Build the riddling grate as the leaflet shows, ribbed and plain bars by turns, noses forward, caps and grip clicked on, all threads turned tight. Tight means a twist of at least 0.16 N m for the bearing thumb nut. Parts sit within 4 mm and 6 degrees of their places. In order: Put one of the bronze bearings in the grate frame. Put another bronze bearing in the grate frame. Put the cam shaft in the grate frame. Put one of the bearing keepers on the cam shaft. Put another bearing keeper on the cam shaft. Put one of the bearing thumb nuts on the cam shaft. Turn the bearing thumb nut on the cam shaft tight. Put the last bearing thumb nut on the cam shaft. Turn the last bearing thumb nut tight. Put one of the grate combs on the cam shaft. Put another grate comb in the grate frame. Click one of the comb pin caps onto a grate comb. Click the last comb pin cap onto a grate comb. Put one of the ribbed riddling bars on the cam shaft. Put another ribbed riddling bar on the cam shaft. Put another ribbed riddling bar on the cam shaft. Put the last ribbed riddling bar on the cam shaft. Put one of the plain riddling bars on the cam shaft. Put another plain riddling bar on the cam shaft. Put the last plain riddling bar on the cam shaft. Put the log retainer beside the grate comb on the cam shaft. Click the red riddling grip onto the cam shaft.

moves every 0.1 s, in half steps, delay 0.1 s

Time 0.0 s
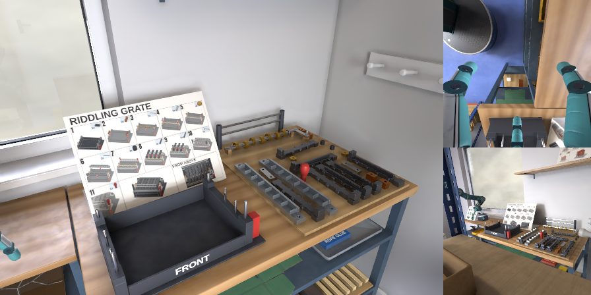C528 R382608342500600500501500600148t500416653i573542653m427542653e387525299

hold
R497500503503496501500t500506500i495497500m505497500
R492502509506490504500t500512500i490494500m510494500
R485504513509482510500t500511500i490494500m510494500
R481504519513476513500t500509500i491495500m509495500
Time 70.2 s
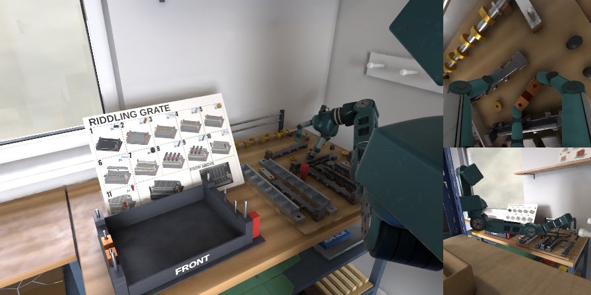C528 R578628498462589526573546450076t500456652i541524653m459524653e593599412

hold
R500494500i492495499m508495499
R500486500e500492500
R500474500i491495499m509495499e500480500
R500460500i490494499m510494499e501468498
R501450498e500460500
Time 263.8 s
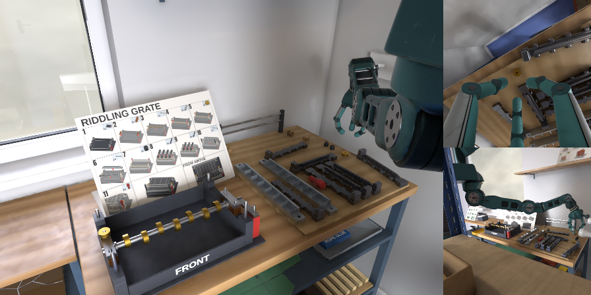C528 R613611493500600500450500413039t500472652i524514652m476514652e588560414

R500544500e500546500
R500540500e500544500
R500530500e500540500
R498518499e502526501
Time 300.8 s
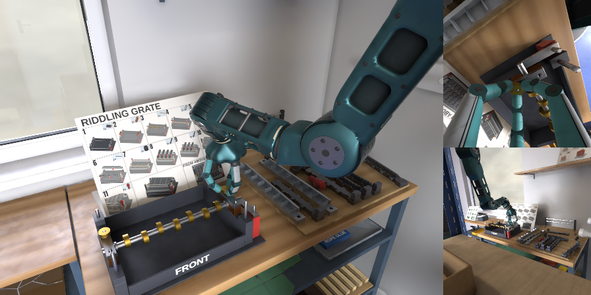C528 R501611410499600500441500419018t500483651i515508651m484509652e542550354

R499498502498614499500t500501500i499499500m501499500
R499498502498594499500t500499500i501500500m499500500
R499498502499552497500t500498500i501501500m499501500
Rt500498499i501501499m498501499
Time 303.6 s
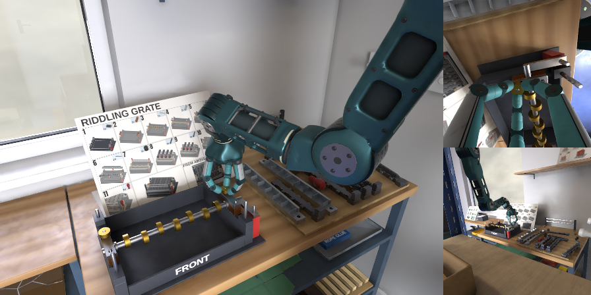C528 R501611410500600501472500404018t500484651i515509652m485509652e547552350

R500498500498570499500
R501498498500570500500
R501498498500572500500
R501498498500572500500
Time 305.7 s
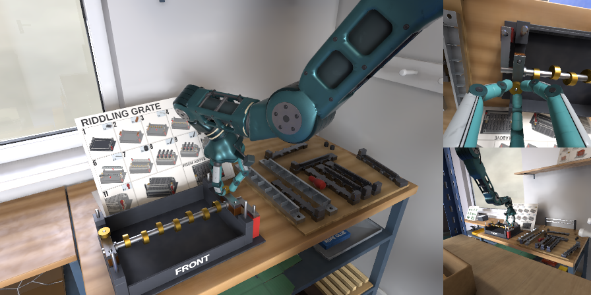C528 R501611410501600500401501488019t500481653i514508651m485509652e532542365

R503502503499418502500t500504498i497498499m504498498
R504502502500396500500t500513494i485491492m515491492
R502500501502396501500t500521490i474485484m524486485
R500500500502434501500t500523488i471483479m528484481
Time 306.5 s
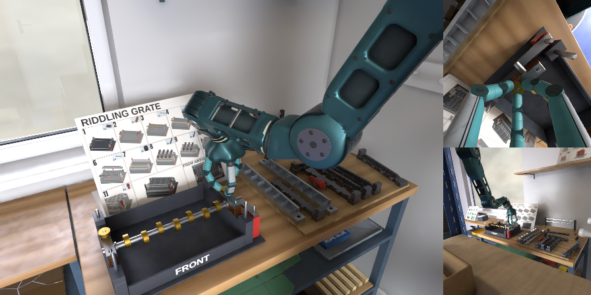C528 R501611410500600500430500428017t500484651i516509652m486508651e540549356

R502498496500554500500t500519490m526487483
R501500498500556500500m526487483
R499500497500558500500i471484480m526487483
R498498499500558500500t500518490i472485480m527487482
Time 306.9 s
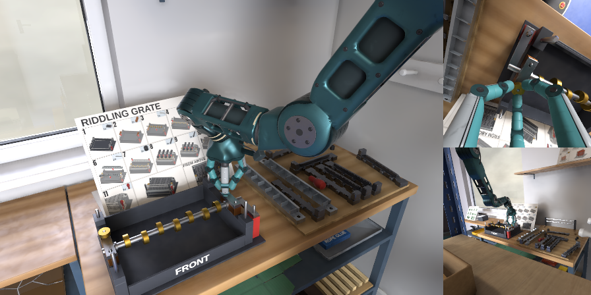C528 R501611410500600500409500459017t500485651i515509652m484509652e536546360

R497500501500554500500i473486481m528487482
R498500506500536500500t500517491i475487482m529486482
R500500504500518500500t500519490i474487482m529487482
Rt500522488i474487482m529487481
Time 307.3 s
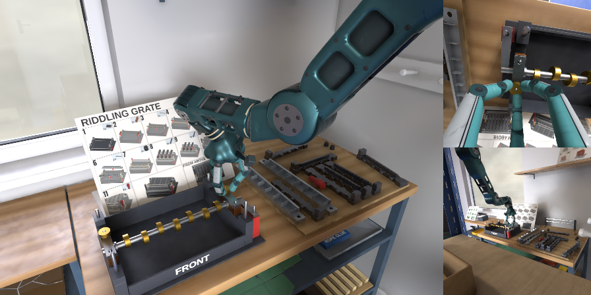C528 R500611410500600500401500487017t500482652i513507651m485508652e532542364

Ri474487482m528487482
R502500501500500500500i474487482m528487482
Rt500523488i474487482m528487481
R502500501i474487482m528487481
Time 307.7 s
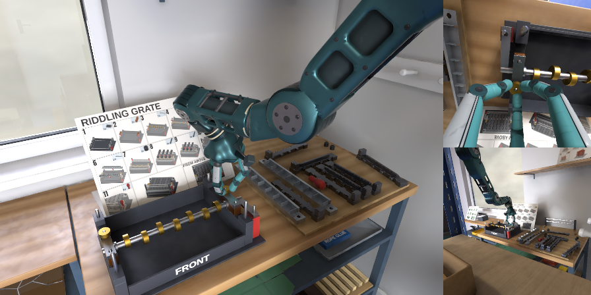C528 R500611410500600500401500487017t500481652i513507650m485508652e532542365

Ri474487482m528487481
R500500500500500500500i474487482m528487481
Ri475487482m528487481
Ri475487482m528487481
R502500501i475487482m528487481
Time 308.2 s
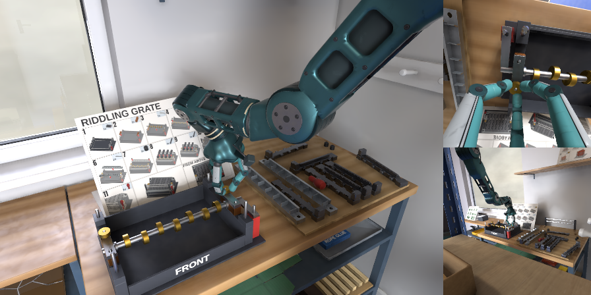C528 R500611410501600500401501486017t500481653i512507650m486508652e532542364

Rt500523488i476487484m527487483
Rt500511495i488494493m514494493
Rt500500499i500500501m500500501
Rt500499500i501500500m499500500
Rt500499500i501501500m499501500
Rt500498500i501501499m499501499
Rt500497500i502501500m498501499
Rt500496499i505503500m495503499
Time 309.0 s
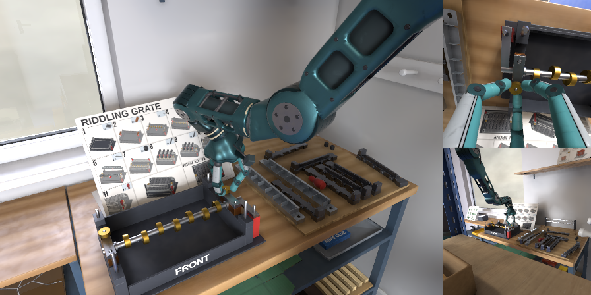C528 R500611410500600500401500487023t500478653i515509651m483510653e532542364

Rt500498500i507504502m495503500
Ri505503501m497502500
hold
R500498500503502503500
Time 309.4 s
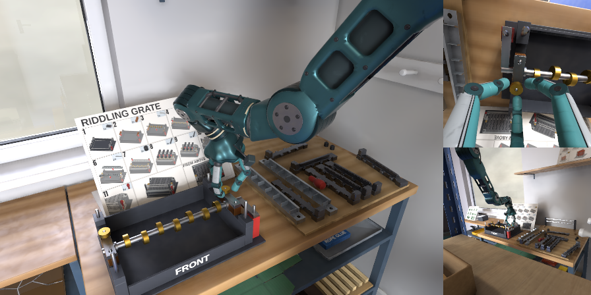C528 R501611410500600500401500487033t500475653i521512652m479512652e532542364

R504494502508504508500
R504488502514502513500
R504480500521502518500t500499500
R508474508525508524500t500494500i506503501m495503501
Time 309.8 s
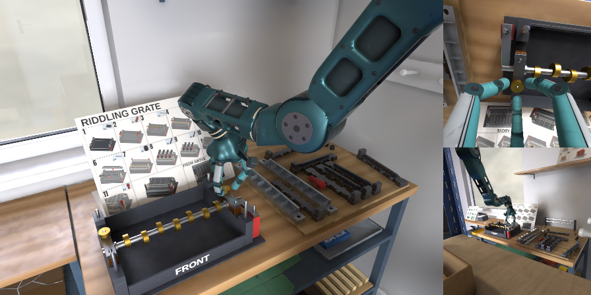C528 R501609410494600507401495489033t500475653i521512652m479512652e535545362

R513470525526518526500t500491500i508504501m493504501
R517474546520532528500m493504500
R521486563512546529500i504502500
R523496573504554526500
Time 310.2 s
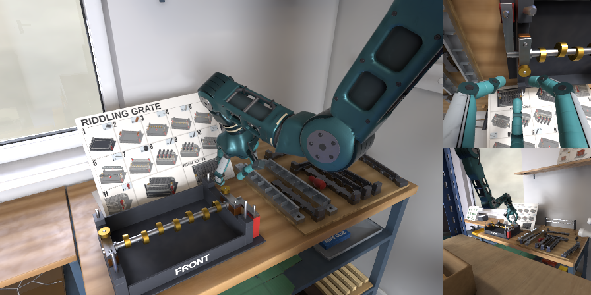C528 R503604417478594525403477503048t500467653i528516653m472516653e544550356

R525500578499558522500
R528500577496560520500
R529500575494560519500
R532502572493560517500
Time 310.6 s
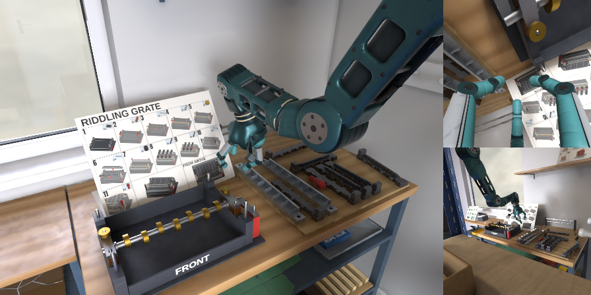C528 R509604433476591535417462542050t500466653i529517653m471517652e545547365

R536502568490560513500
R539502560486560512500
R541502550486560512500
R544502540486560512500
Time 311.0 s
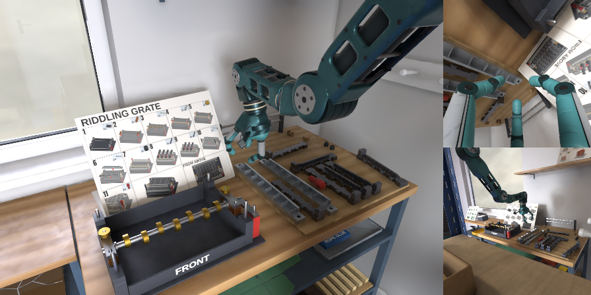C528 R516604447483592536448460575050t500466653i529517653m471517652e545540378

R546502530487560510500
R548500525489560511500
R549500519491560511500
R551498513493560512500
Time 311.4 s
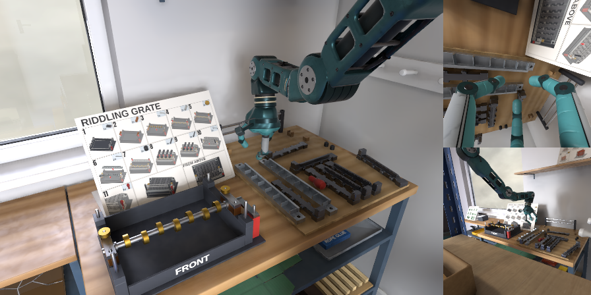C528 R526605453491594534488465593050t500466653i529517653m471517652e548535387

R553500509494560513500
R555500504494562515500
R555500499494562515500
R556500496492560514500
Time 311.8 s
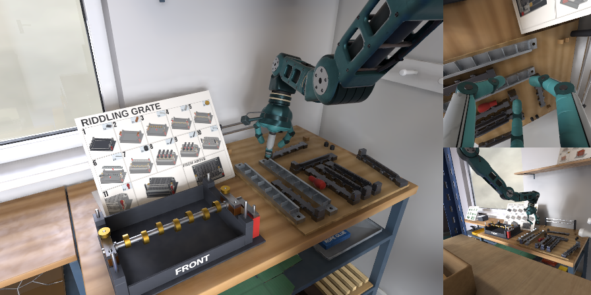C528 R537604455497595532533471590050t500466653i529517653m471517652e556536388

R556502491489558515500
R550500489487558516500
R548502486483556514500
R543504486479548513500
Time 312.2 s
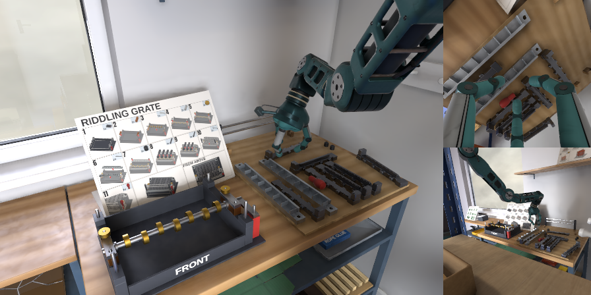C528 R549605453499597524570483569050t500466653i529517653m471517652e564539385

R539508484478538510500
R530510485480526507500
R521514481483516504500
R511514485488506502500
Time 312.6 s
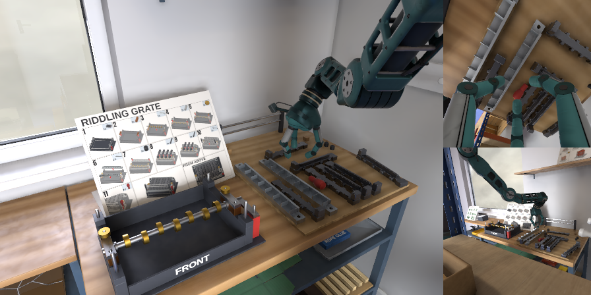C528 R556607449497599510586497551050t500466653i529517653m471517652e569538387

hold
R501500498
R500498500500500500500
hold
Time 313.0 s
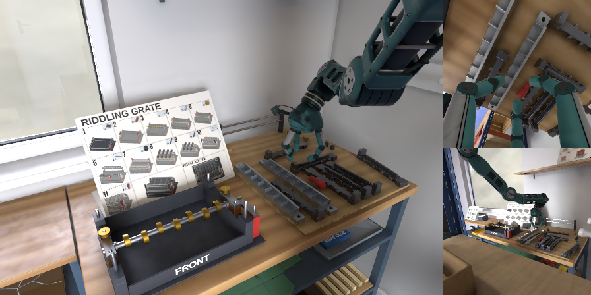C528 R557608447497600506587500550050t500466653i529517653m471517652e570537388

R500506500
R500520500e500518500
R500536500e500536500
R500548500e499546502
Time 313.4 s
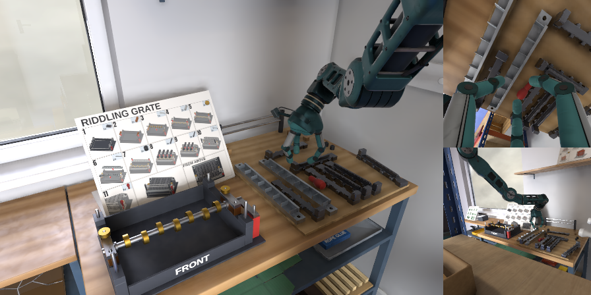C528 R557611447497600506587500550050t500466653i529517653m471517652e570538388

R500550500e499544502
R500548500e499542502
R500538500e500544500
R500520500e499536497
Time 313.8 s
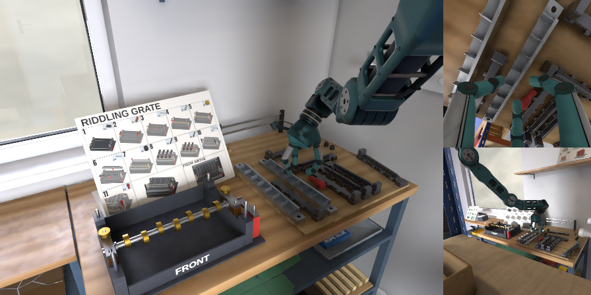C528 R557621447497600506587500550050t500466653i529517653m471517652e570547388

hold
hold
hold
hold
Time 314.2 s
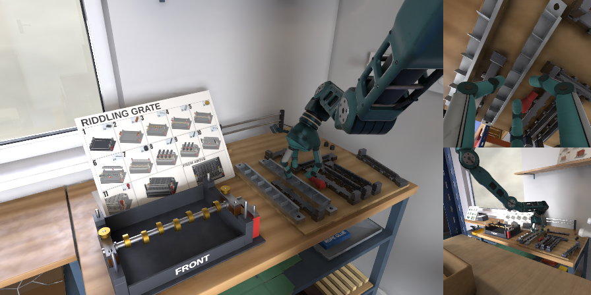C528 R557622447497600506587500550050t500466653i529517653m471517652e570551388

R499502502
hold
R498504499
R498504499
R498506499
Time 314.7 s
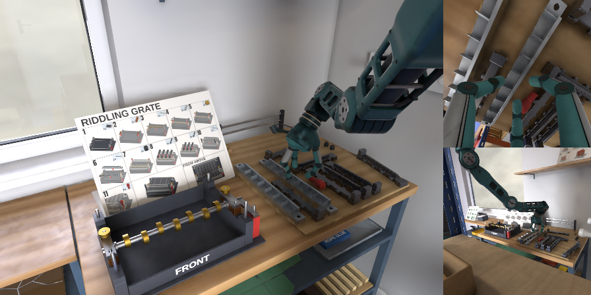C528 R557623447497600506587500550050t500466653i529517653m471517652e570551388

R497506501
R497508501
R497506501
R500506500
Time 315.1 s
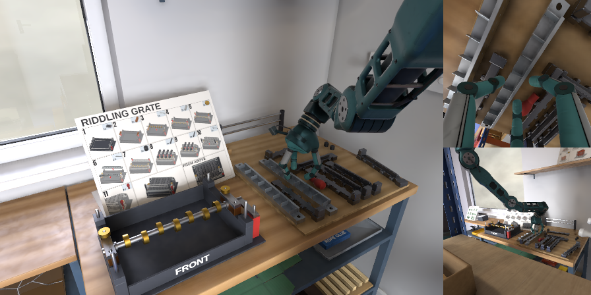C528 R556624447496600506587500550050t500466653i529517653m471517652e570551388

R500504500
R500502500
R500502500
hold
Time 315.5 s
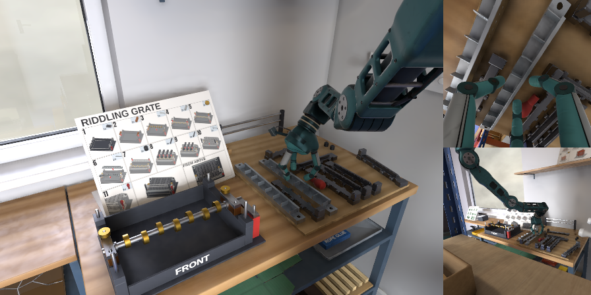C528 R556625447497600506587500550050t500466653i529517653m471517652e570550389

hold
hold
R500502500
R500504500
R501508498
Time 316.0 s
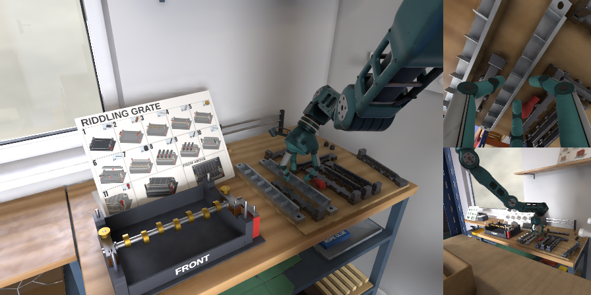C528 R556626447497600506587500550050t500466653i529517653m471517652e570550389

R501510498498500499500
R500514500
R500514500
R500516500
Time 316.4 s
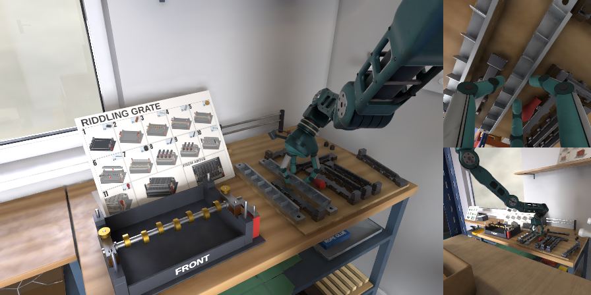C528 R556628447497600505587500550050t500466653i529517653m471517652e570549390

R500516500
R500512500
R500510500
R499508502
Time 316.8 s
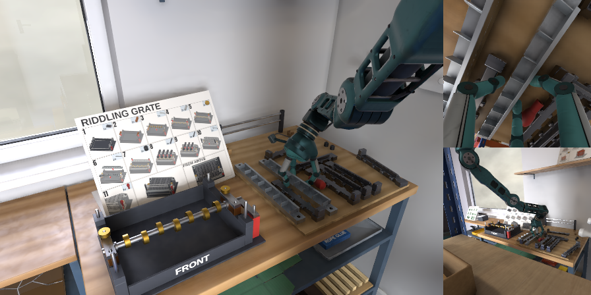C528 R556631447497600505587500550050t500466653i529517653m471517652e570548392

hold
R500502500
hold
Rt500506500i495497500m504498500
hold
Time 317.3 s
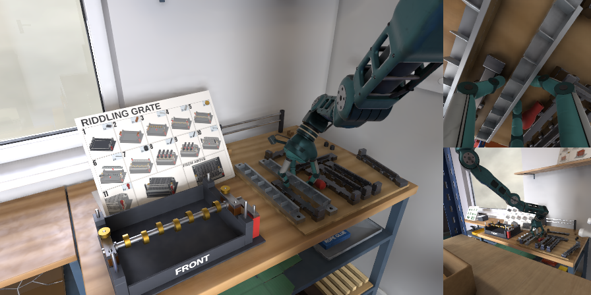C528 R556632447497600506587500550050t500467653i529517653m471517652e570547393

Rt500506500
Rt500501500i499500500m504498501
Rm504498500
Rm505497500
Rm506497499
hold
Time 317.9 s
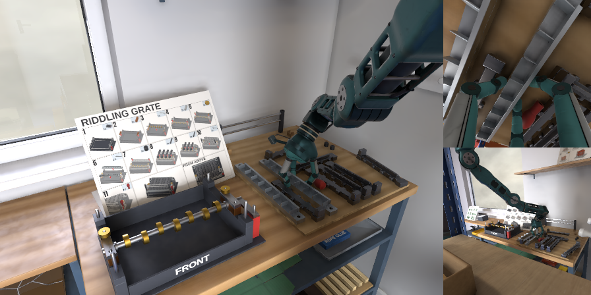C528 R556632447497600505587500550042t500470653i526515653m476514653e570547393

Rm506497499
Rm506497499
hold
Rm506496499
Rm507496499
hold
Rm507496498
Rm508495498
hold
hold
Rm508495498
hold
hold
Rm509495498
hold
hold
Rm510494498
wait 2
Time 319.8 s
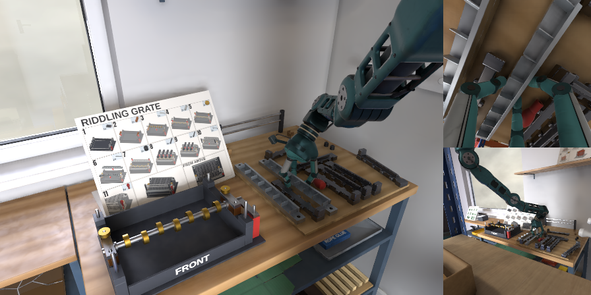C528 R557631447497600505587500550040t500469653i526515653m479512655e570547393

Rm511494497
Rm512493497
R496504500501500503500
hold
Rm512493497
Rt500509497i492495497m515491492
R493506501t500520492i479488490m528484482
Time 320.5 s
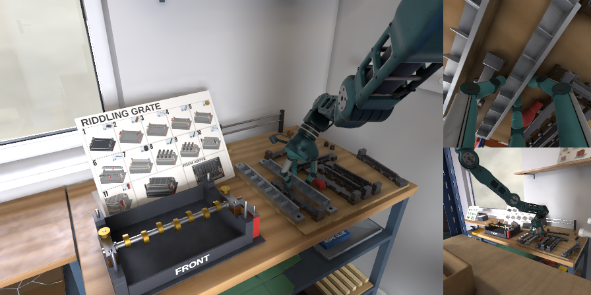C528 R557631447497600505587500550039t500468654i526515653m482511656e570547393

R493506501t500530486i469482481m538478470
Rt500532484i473484482m539477468
Ri480488487m534480473
Ri486491491m528483477
